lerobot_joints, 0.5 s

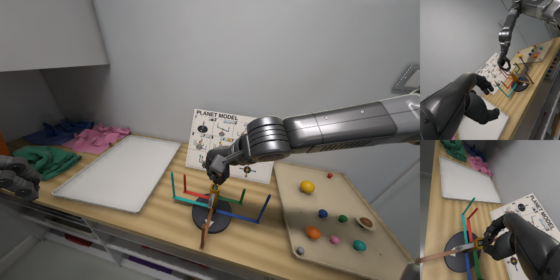R joints -14 130 36 133 84 -47 64, 433 -190 949, 2 -1 -100, 97 25 2, 12, tips 15 31 124, 24 58 125, 5 59 125, -10 43 56, -22 41 51. L joints 75 65 -21 124 117 -72 -6, 375 169 1079, 16 -39 -91, -33 84 -42, 42, tips 15 -18 124, 24 -75 125, 6 -75 125, -10 -40 66, -22 -39 59. Torso joints 173. Base. Head -23 23. Camera 170 -36 1275, 77 -36 -53, -38 -92 7
{"right_j1.pos": -14.3, "right_j2.pos": 130.0, "right_j3.pos": 36.5, "right_j4.pos": 133.3, "right_j5.pos": 84.1, "right_j6.pos": -47.3, "right_j7.pos": 63.9, "right_grip.pos": 13, "right_thumb_x.pos": 14.5, "right_thumb_y.pos": 31.3, "right_thumb_z.pos": 123.9, "right_index_x.pos": 23.8, "right_index_y.pos": 57.8, "right_index_z.pos": 125.3, "right_middle_x.pos": 5.4, "right_middle_y.pos": 59.1, "right_middle_z.pos": 125.1, "right_ring_x.pos": -10.2, "right_ring_y.pos": 42.9, "right_ring_z.pos": 56.0, "right_little_x.pos": -21.9, "right_little_y.pos": 41.5, "right_little_z.pos": 50.8, "left_j1.pos": 75.3, "left_j2.pos": 64.8, "left_j3.pos": -21.1, "left_j4.pos": 123.8, "left_j5.pos": 117.0, "left_j6.pos": -71.9, "left_j7.pos": -6.1, "left_grip.pos": 43, "left_thumb_x.pos": 15.2, "left_thumb_y.pos": -18.4, "left_thumb_z.pos": 124.4, "left_index_x.pos": 23.5, "left_index_y.pos": -75.0, "left_index_z.pos": 125.3, "left_middle_x.pos": 6.2, "left_middle_y.pos": -75.3, "left_middle_z.pos": 125.2, "left_ring_x.pos": -9.9, "left_ring_y.pos": -40.3, "left_ring_z.pos": 65.6, "left_little_x.pos": -21.6, "left_little_y.pos": -39.4, "left_little_z.pos": 59.3, "t1.pos": 173.4, "forward.pos": 0.0, "left.pos": 0.0, "turn_left.pos": 0.0, "pan.pos": -22.8, "tilt.pos": 22.9}

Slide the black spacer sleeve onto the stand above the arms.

{"right_j1.pos": -16.0, "right_j2.pos": 130.3, "right_j3.pos": 35.6, "right_j4.pos": 134.4, "right_j5.pos": 79.6, "right_j6.pos": -46.4, "right_j7.pos": 67.3, "right_grip.pos": 0, "right_thumb_x.pos": 15.2, "right_thumb_y.pos": 46.4, "right_thumb_z.pos": 119.0, "right_index_x.pos": 22.4, "right_index_y.pos": 50.5, "right_index_z.pos": 122.8, "right_middle_x.pos": 5.8, "right_middle_y.pos": 51.4, "right_middle_z.pos": 122.0, "right_ring_x.pos": -10.5, "right_ring_y.pos": 43.0, "right_ring_z.pos": 55.9, "right_little_x.pos": -21.4, "right_little_y.pos": 41.2, "right_little_z.pos": 50.9, "left_j1.pos": 75.3, "left_j2.pos": 64.7, "left_j3.pos": -21.1, "left_j4.pos": 123.8, "left_j5.pos": 117.0, "left_j6.pos": -71.9, "left_j7.pos": -6.1, "left_grip.pos": 44, "left_thumb_x.pos": 15.4, "left_thumb_y.pos": -18.5, "left_thumb_z.pos": 124.4, "left_index_x.pos": 23.5, "left_index_y.pos": -75.8, "left_index_z.pos": 125.8, "left_middle_x.pos": 6.2, "left_middle_y.pos": -76.1, "left_middle_z.pos": 125.2, "left_ring_x.pos": -9.9, "left_ring_y.pos": -40.2, "left_ring_z.pos": 65.3, "left_little_x.pos": -21.3, "left_little_y.pos": -39.4, "left_little_z.pos": 58.7, "t1.pos": 173.4, "forward.pos": 0.0, "left.pos": 0.0, "turn_left.pos": 0.0, "pan.pos": -22.8, "tilt.pos": 22.9}
